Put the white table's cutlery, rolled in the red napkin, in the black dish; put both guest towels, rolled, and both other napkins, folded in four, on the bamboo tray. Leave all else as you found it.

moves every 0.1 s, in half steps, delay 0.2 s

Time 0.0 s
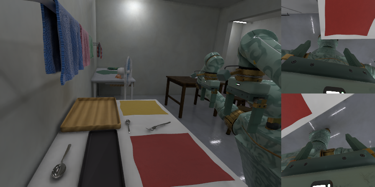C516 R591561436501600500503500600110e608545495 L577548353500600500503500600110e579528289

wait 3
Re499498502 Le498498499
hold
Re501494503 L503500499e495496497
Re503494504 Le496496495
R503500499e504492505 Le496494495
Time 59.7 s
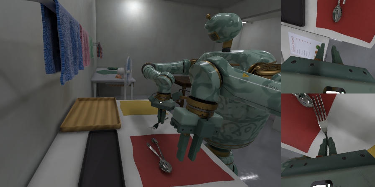C516 R531586422500600500415500552007e514527492 L531566332486599497597514522024e603527302

R489488446500466500500e506508451
R488492443499466502500
R488496439499466502500
R486500438500466500500
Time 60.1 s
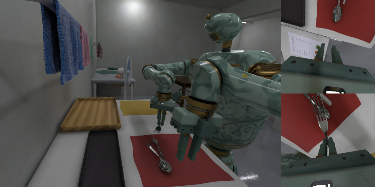C516 R528583410500600500404500528007e515528481 L531566331486599497597514522024e603527302

R485502435500468500500
R485502435499468502500
R486502438499468502500
R484502437497468501500
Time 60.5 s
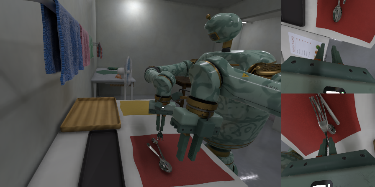C516 R525584396500600501400500503007e520531468 L531566331486599497597514522024e603527302

R484502437497470501500
R488506443499474502500
R490512451499480502500
R494518465499488502500
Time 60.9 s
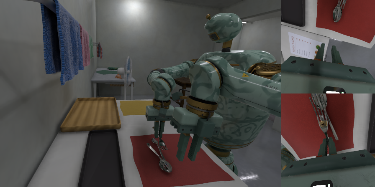C516 R522585382501600501402501481007e527533454 L531566331486599497597514522024e603527302

R497522476
R500522484
R501520489
R500518496
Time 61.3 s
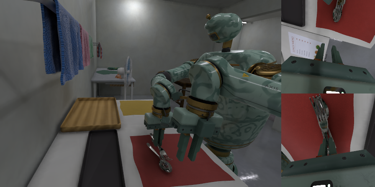C516 R522589376500600500403500475007e532535448 L531566332486599497597514522024e603528302

R500516500
R502512501
R500508500
hold
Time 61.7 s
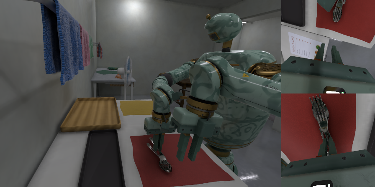C516 R522593375500600500403500476007e533537447 L531566332486599497597514522024e603528302

hold
hold
R502498501500498500509
hold
hold
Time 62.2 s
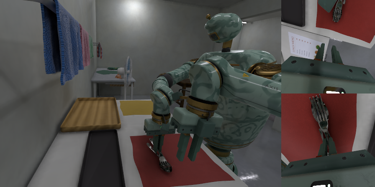C516 R522593375500600500403500475016e534537447 L531566331486599497597514522024e603527302

hold
hold
hold
R499492502
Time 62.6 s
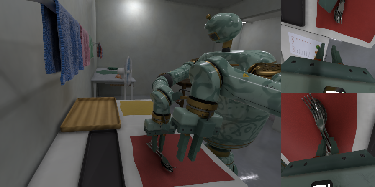C516 R522593375500600500403500475016e534537447 L531566331486599497597514522024e603527302

R501484503
R499476506
R496470511
R490468522499502502500
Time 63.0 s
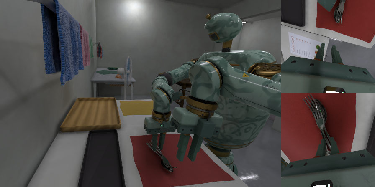C516 R522590376500600500403500475016e533535448 L531566331486599497597514522024e603528302

R483468536500502504500
R475466550499502506500
R472468560498504508500
R469472565498504508500
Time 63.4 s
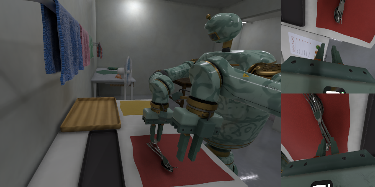C516 R518583383497600499403496476016e526532456 L531566331486599497597514522024e603528302

R466476566499502506500
R464482567499500506500e474498565
R462488566500500504500e479504564
R461492568500500504500
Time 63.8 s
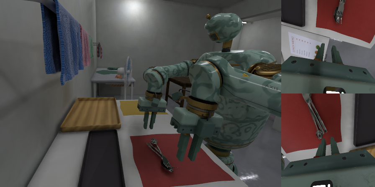C516 R510578397491600497403490477016e519530471 L531566332486599497597514522024e603527302

R461494568
R462496566501500503500
R461496568500500504500
R459494567500500504500
